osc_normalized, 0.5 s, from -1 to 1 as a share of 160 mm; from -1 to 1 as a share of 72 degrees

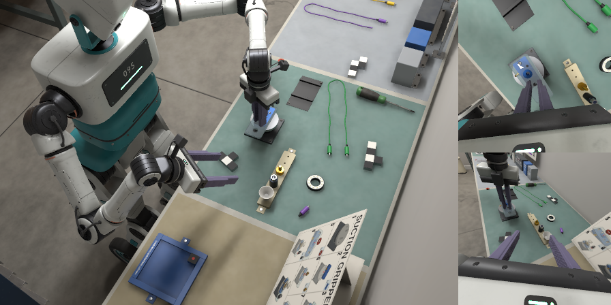R 487 -76 177, 37 68 -63, 88 -48 0, 80. L 458 186 82, 1 0 -100, 92 -38 0, 16. Base. Camera 906 -639 1243, -33 47 -82, 86 50 -6

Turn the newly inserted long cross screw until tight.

[0.000, 0.000, 0.000, 0.000, 0.000, 0.000, -0.25, 0.000, 0.000, -0.006, -0.003, -0.005, 0.502, 0.75, 0.000, 0.000, 0.000]
